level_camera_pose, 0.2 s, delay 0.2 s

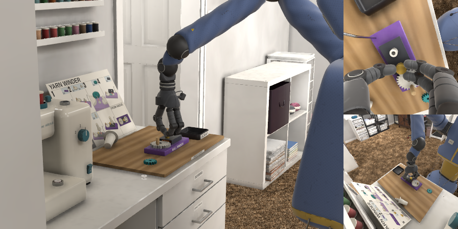R -15 577 2065, 0 100 0, 57 0 -82, 15, tips 0 -22 158, 15 16 159, -15 16 159. Camera 1426, 0 23 97, 100 0 0
R496644766500600500557500418015t500500500i500500500m500500500

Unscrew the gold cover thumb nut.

R496644766500600500599500489000t500507497i500494497m500495497
